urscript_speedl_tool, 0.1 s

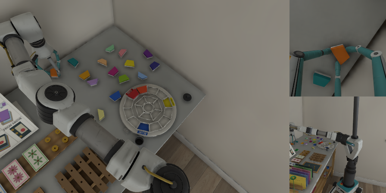R -394 800 542, 0 100 0, -72 0 70, 40, tips 0 -23 200, 27 15 201, -21 12 200. Base. Camera 818, 7 88 46, 100 -7 0

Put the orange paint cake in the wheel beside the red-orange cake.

speedl(in_tool([-0.045, -0.058, -0.133, 0.00, 0.00, -0.26]), a=5)
rq_move(219)
set_thumb([0.000, 0.000, 0.000])
set_index([0.000, 0.000, 0.000])
set_middle([0.000, 0.000, 0.000])
set_base([0.000, 0.000, 0.00])
